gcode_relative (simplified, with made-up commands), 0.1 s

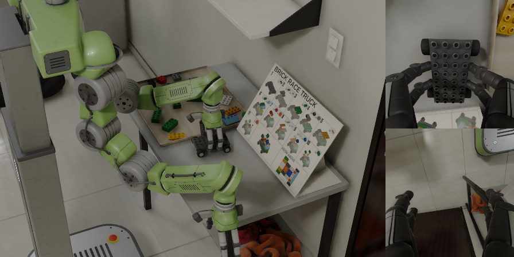R 311 -530 101, 0 0 -100, 14 99 0, 126, tips 18 -74 147, 18 74 147, -18 74 147, -18 -74 147. L 512 -27 42, 0 0 -100, 16 99 0, 58, tips 18 37 142, 18 -37 143, -18 -37 143, -18 37 143. Base. Camera -258 -1593 1439, 32 73 -61, 91 -41 0

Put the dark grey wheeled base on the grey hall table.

T2 G91 G1 X-0.3 Y-0.7 Z-3.5 A0.0 B0.0 C0.0 S43.1
